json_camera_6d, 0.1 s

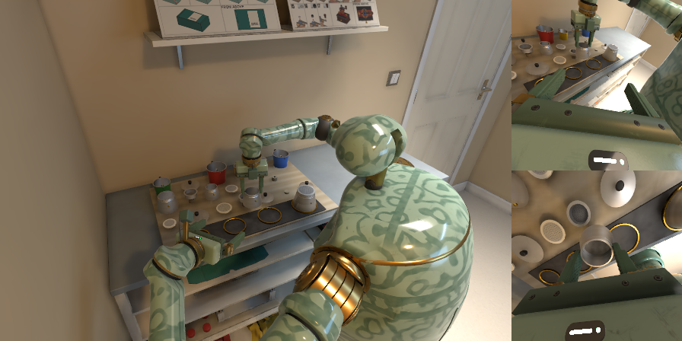R -14 74 1099, 0 85 53, 99 -7 11, 56. L -93 159 774, 41 -19 89, 90 21 -37, 110. Base. Camera 1637, 0 -85 -53
{"right": {"position": [-0.014, 0.074, 1.099], "rotation": [-0.127, -0.526, 0.841, 0.992, -0.070, 0.106], "gripper": 0.056}, "left": {"position": [-0.093, 0.159, 0.774], "rotation": [0.119, -0.960, -0.255, 0.903, 0.212, -0.373], "gripper": 0.110}, "base": [0.000, 0.000, 0.000]}

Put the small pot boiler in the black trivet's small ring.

{"right": {"position": [-0.044, 0.103, 1.068], "rotation": [-0.128, -0.526, 0.841, 0.992, -0.065, 0.111], "gripper": 0.046}, "left": {"position": [-0.093, 0.159, 0.774], "rotation": [0.119, -0.959, -0.256, 0.903, 0.212, -0.373], "gripper": 0.110}, "base": [0.000, 0.000, 0.000]}
